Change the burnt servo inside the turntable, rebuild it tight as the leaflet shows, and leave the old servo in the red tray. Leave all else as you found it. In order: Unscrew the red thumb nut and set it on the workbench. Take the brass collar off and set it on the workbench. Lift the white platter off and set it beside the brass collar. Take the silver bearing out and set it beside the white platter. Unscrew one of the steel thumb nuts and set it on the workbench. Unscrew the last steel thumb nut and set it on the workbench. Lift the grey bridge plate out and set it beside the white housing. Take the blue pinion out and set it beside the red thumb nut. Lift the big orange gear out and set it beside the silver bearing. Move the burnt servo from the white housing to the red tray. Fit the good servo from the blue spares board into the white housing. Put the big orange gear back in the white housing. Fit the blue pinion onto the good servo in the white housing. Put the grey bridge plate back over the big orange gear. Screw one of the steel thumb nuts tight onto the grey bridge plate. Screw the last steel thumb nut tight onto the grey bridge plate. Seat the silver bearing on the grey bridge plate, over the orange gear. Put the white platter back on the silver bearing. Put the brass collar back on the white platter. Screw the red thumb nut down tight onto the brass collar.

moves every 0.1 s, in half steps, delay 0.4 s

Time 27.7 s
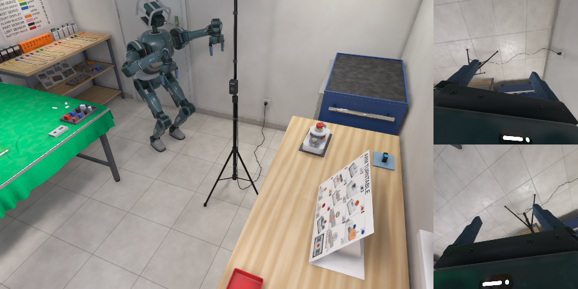C538 R407726718500600500569500573110e340703720 L490706792500600499569500573110e484684860

hold
R500496500 L500496500
R500488500e500488500 L500488500e500488500
R500474500e500474500 L500474500e500474500
R500462500e500462500 L500462500e500462500
R500454500e502456501 L500454500e499456497
R500450500e502456501 L500450500e499454497
R500452500e502456501 L500452500e498454499
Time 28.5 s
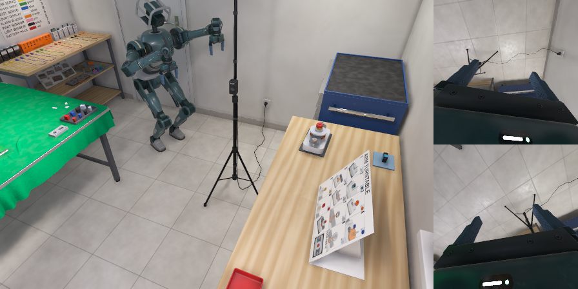C538 R407723718500600500569500573110e340700720 L490703792500600499569501573110e484681860

R500462500e500460500 L500460500e500460500
R500460500e500460500 L500460500e500460500
R500460500e500460500 L500460500e500460500
R500462500e500460500 L500462500e500462500
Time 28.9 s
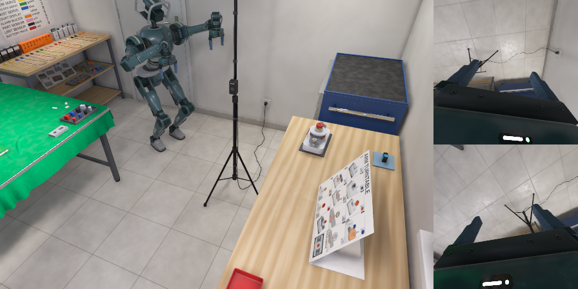C538 R407713718500600500569500573110e341690720 L490692793500600499569501573110e484671860

R500462500e500460500 L500462500e500462500
R500462500e500462500 L500462500e500462500
R500464500e500464500 L500464500e500464500
R500464500e500464500 L500464500e500462500
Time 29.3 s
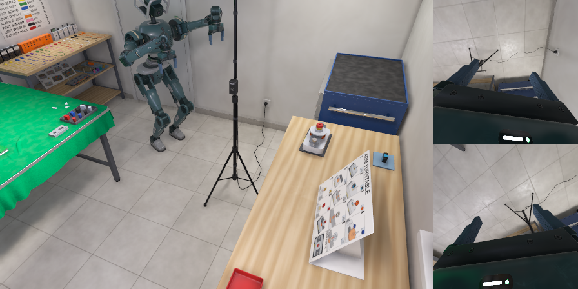C538 R407704718500600500569500573110e341682720 L490683792500600499569501573110e484663860

R500464500e500464500 L500464500e500464500
R500464500e500464500 L500464500e500464500
R500464500e500464500 L500464500e500464500
R500468500e498466499 L500468500e502466501
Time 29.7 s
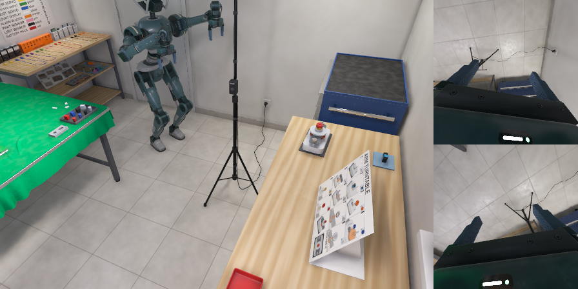C538 R407696718500600500569500573110e341673720 L490675792500600499569500573110e484654860

R500476500e496470500 L500476500e503470504
Re496482500 L500488500e503482504
hold
hold
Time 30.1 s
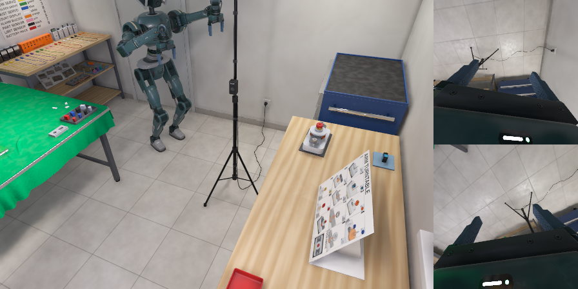C538 R407688718500600500569500573110e340666720 L490668792500600499569500573110e484647860

hold
hold
hold
R500498500 B503498497
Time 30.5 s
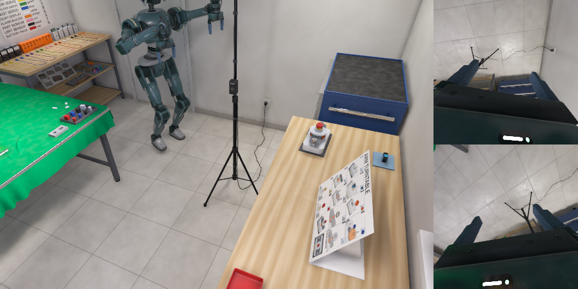C538 R407687718500600500569500573110e340663720 L490666792500600499569500573110e484644860

B510494490
B518489481
B526485472
B533480465
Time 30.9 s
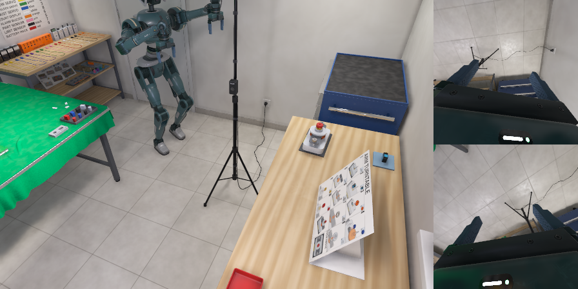C538 R407687718500600500569500572110e340663719 L490666792500600499569501572110e484644860

B540475457
B545471451
B549469446
B553466442
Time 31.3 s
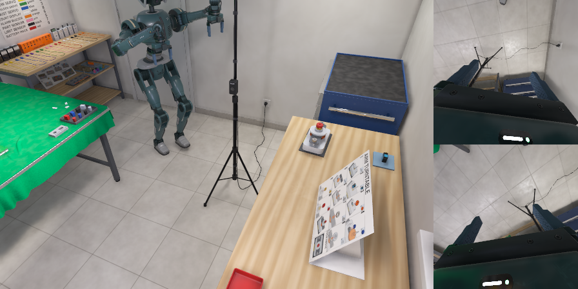C538 R400686703500600500575500567110e333663710 L488666771500600499574501567110e488644838

B556464439
B557462437
B557462437
B556463438
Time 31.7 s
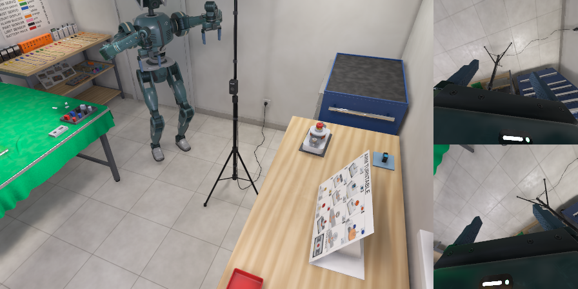C538 R385686678500600500583500556110e321663697 L481666733500600499583501556110e490644806

B555464440
B552467444
B549469447
B544472451
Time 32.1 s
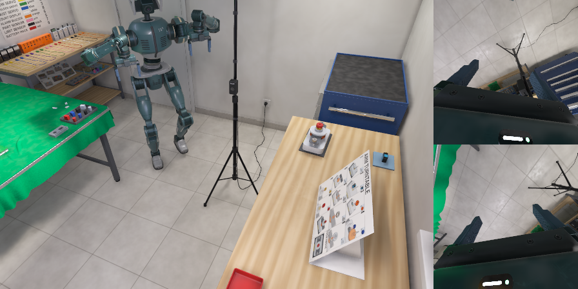C538 R354687644500600500593500537110e293663674 L460666677500600500593501537110e483644741

B538476458
B532480465
B526485473
B518490481
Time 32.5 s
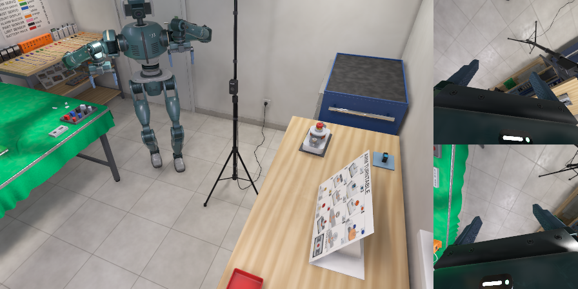C538 R329687625500600500597500523110e276663665 L439666642500600500597500523110e473644707

B510494489
B504498497
B506499501
B515499500
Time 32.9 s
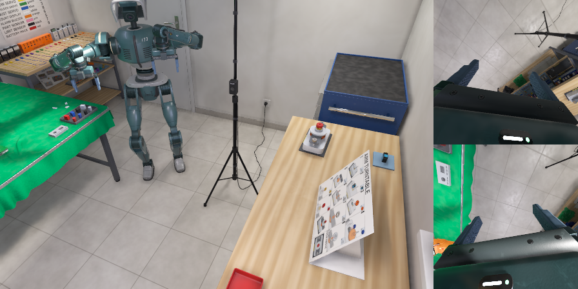C538 R310687614500600501599500512110e259663658 L421666619500600500599500512110e460644675

B525497499
B533496500
B540495500
B546495500
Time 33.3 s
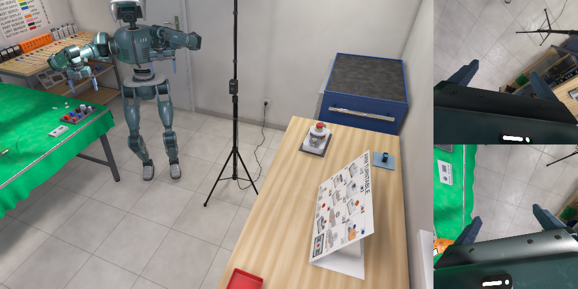C538 R309686613500600500599500512110e258663657 L420666617500600499599501512110e459644673

B552494500
B558493500
B562492500
B565492500
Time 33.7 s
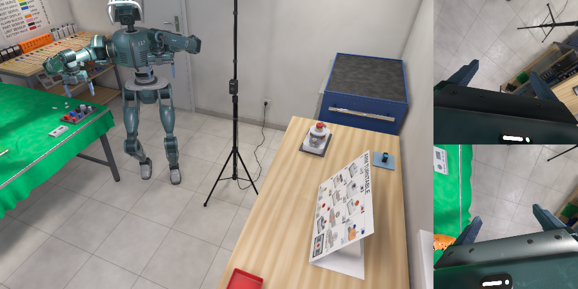C538 R309686594500600500599500512110e258663638 L420666599500600499599501512110e459644654

B567492500
B570492499
B569492499
B569492500
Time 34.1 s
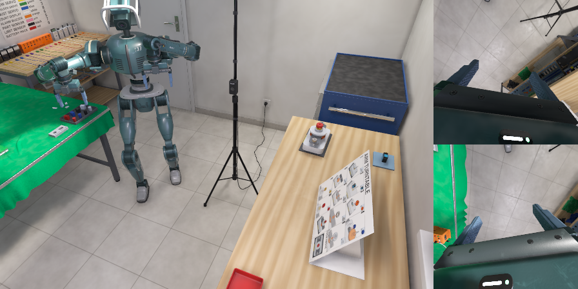C538 R309687567500600500599500512110e258663611 L420666572500600499599500512110e459644627

B567493500
B563493500
B560493500
B556493500
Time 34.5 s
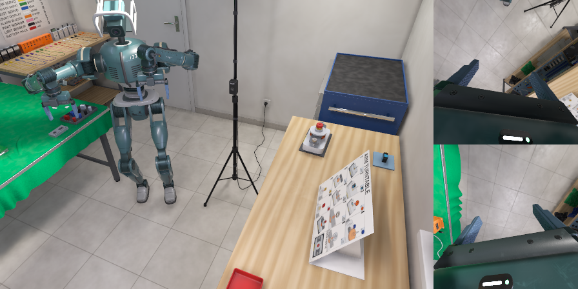C538 R309687536500600500599500512110e258663581 L419666541500600500599500512110e459644596

B550494500
B542495500
B536496500
B528497500
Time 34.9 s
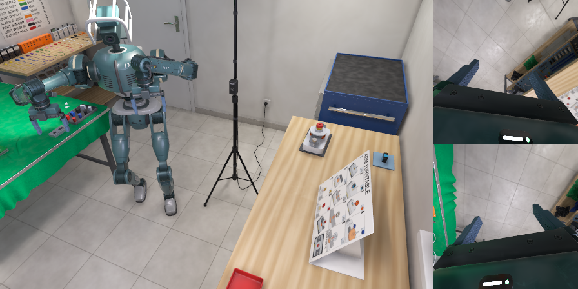C538 R309687509500600500599500512110e258663554 L420666514500600500599501512110e459644569

B521498500
B512499500
B505500501
B506501505
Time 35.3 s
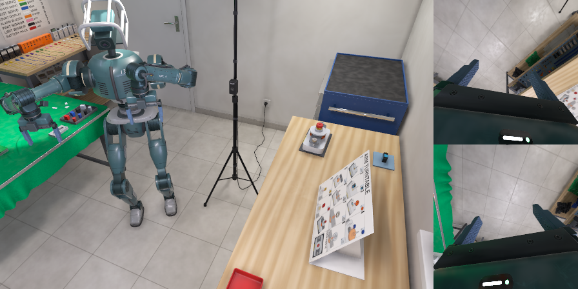C538 R309687494500600501599500512110e258663540 L420666499500600500599500512110e459644556

B513503512
B523505520
B532508528
B539510534
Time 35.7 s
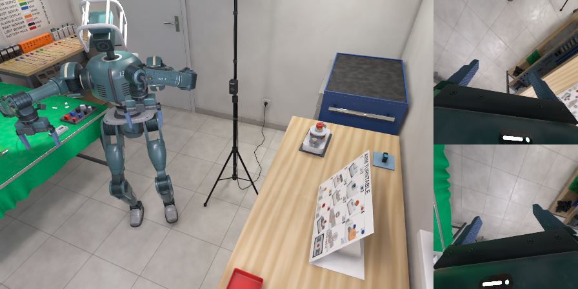C538 R310686489500600500599500512110e259663533 L420666495500600499599500512110e460644550

B546512541
B552513546
B557515550
B560517554
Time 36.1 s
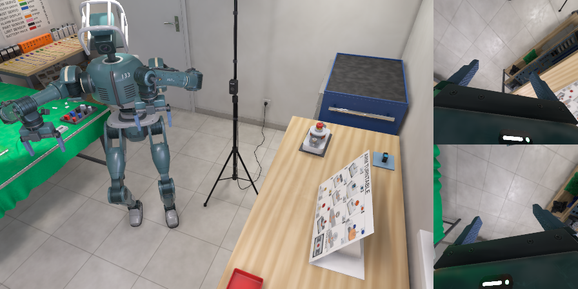C538 R325686473500600500598500520110e271663513 L435666487500600499598500520110e470644546

B563518557
B565519559
B567519560
B566519560
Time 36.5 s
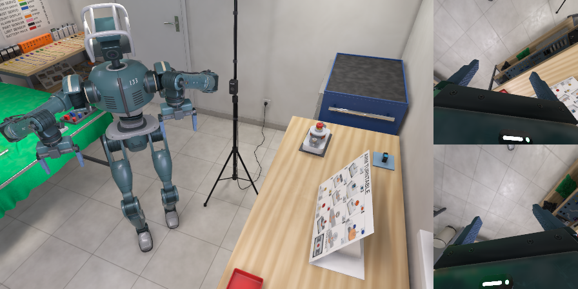C538 R352687450500600500595500533110e290663487 L460666478500600499594500533110e484644542

B564518558
B562517556
B558516552
B555515549
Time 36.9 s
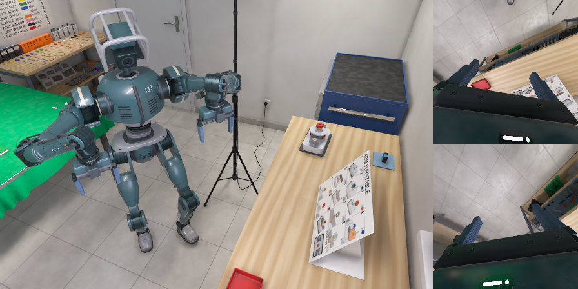C538 R401687422500600500586500551110e337663442 L501666471500600499586501551110e514644538

B549513544
B543511539
B535509532
B527507524
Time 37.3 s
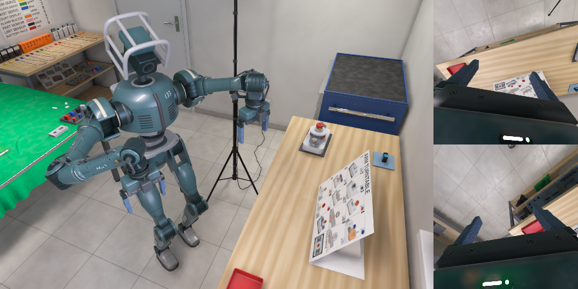C538 R439687408500600500578500563110e367663422 L530666472500600499578501563110e531644540

B519505517
B511502510
B504501504
B503505503
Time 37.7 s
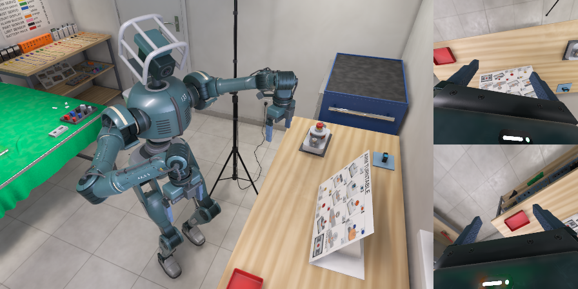C538 R468687402499600500570500571110e398663406 L552666475500600499570501571110e546644542

B506511506
B511517511
B516522515
B519527518
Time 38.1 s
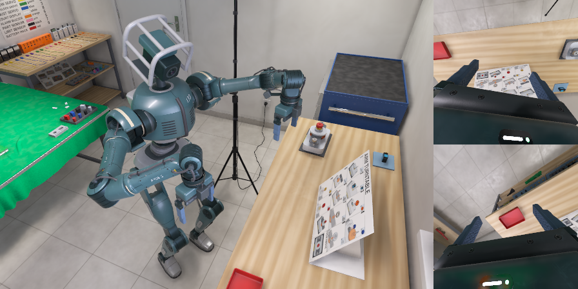C538 R476687401500600500568500573110e409663402 L557666476500600499568500573110e552644544

B520530521
B521533523
B523535524
B524536524
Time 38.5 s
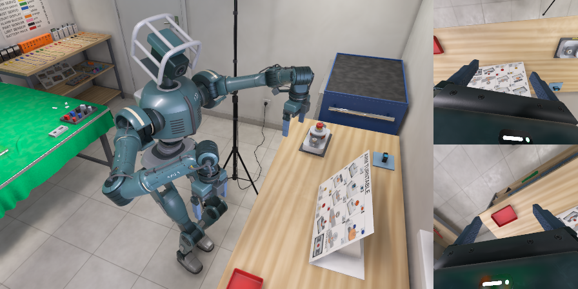C538 R492687406500600500565500576110e425663404 L570666484500600499565500576110e562644552

B524535524
B523535523
B520532521
B518528519
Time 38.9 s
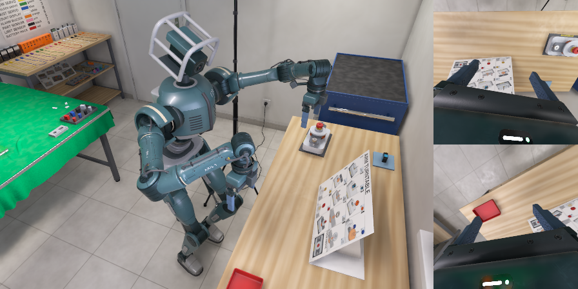C538 R518687415500600500559500581110e451663409 L591666499500600499559501581110e577644566

B516525517
B513519513
B510514510
B506508506
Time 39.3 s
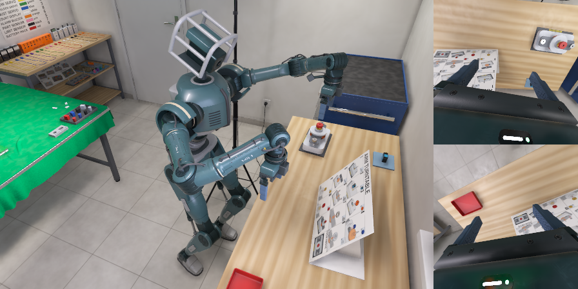C538 R540687425499600500554500584110e470663413 L607666513500600499554501584110e588644577

hold
hold
L502508514500506500460e500498518
L510522534502514501500e499494539
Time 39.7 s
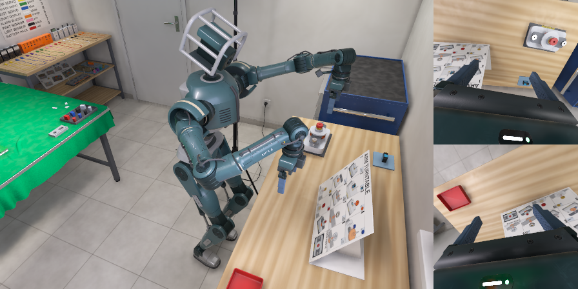C538 R554687431499600500551500586110e487663418 L617666522500600499551501586110e597644587

L519542561502524501500e497498570
L523556576500534500500e494502586
L523564585500538500500e492518590
L525564586500538500500e491534582
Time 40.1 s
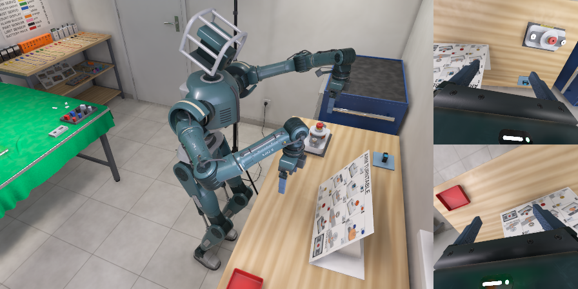C538 R553687431500600500551500586110e487663418 L618668525500600500555500583097e597644591

L525566586500538500500e487536576
L524568587500538500500
L525564586500538500500
L525564586502538501500
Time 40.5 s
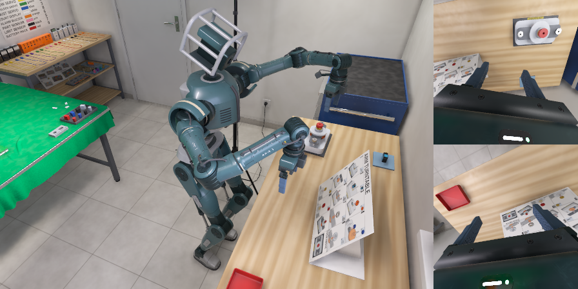C538 R553687431500600500551500586110e487663418 L622680540500600500573500568070e596645605

L523558576502534501500
L518548560500528500500
L512532539500518500500
L506520521500510500500
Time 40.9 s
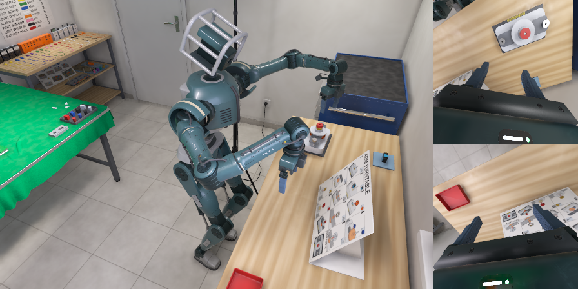C538 R553686431500600500551500586110e487663418 L629696562500600500591500541070e591656625

L502512510
hold
hold
hold
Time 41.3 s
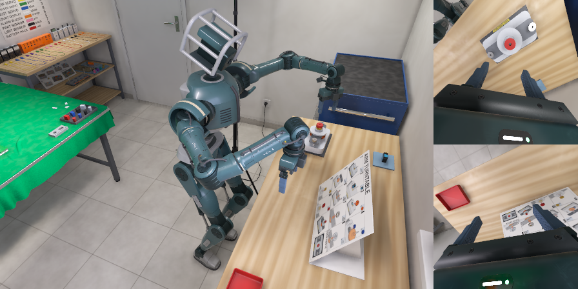C538 R553686431500600500551500586110e487663418 L632703570500600500596500527070e588659631

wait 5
L502500501
hold
hold
hold
L499504502502518501500
